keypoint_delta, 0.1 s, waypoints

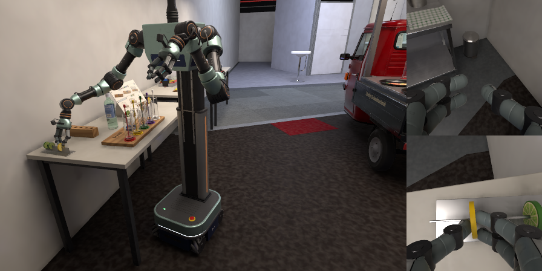R -852 572 1322, -13 91 -40, -95 0 32, 2, tips 0 -10 146, 12 8 147, -12 10 147. L -185 132 900, -50 64 -58, -75 0 66, 16, tips 0 17 145, 12 -16 147, -12 -16 147. Base. Camera 1430, -1 38 93, 100 2 0

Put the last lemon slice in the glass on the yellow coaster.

R500500500496500501504500499t500506497i500495498m500496498 L500500500504500497497500503t500499500i500500500m500501500 B501500500
